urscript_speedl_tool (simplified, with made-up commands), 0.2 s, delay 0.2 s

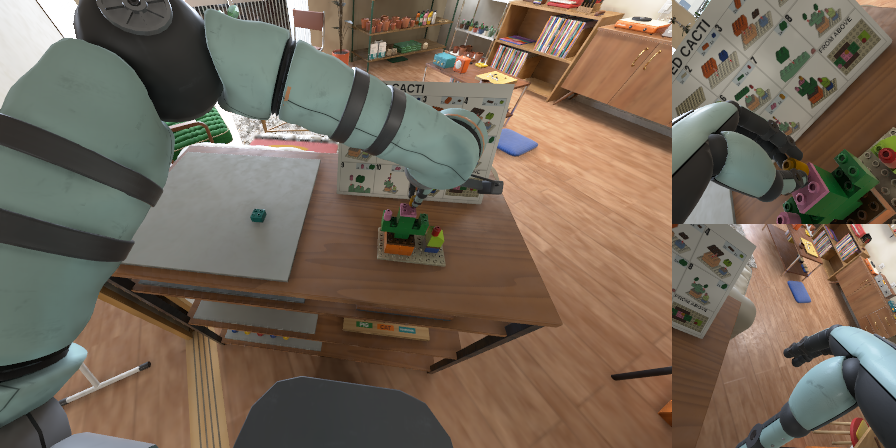R 410 121 253, -4 100 -7, 53 8 85, 81, tips 13 -10 103, 18 89 104, 3 90 105. L 155 338 337, 1 100 1, -15 1 -99, 8, tips 13 -29 105, 20 -48 105, 6 -51 104. Base. Head 7 43. Camera 498, -1 78 63, 100 2 0

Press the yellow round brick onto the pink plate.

right: speedl(in_tool([0.000, 0.000, 0.000, 0.00, 0.00, 0.00]), a=5)
right: rq_move(0)
right: set_thumb([0.000, 0.000, 0.000])
right: set_index([0.000, 0.000, 0.000])
right: set_middle([0.000, 0.000, 0.000])
left: speedl(in_tool([-0.006, -0.002, 0.002, 0.00, 0.00, 0.00]), a=5)
left: rq_move(255)
left: set_thumb([0.000, 0.000, 0.000])
left: set_index([0.000, 0.000, 0.000])
left: set_middle([0.000, 0.000, 0.000])
set_base([0.000, 0.000, 0.00])
set_head([0.00, 0.00])
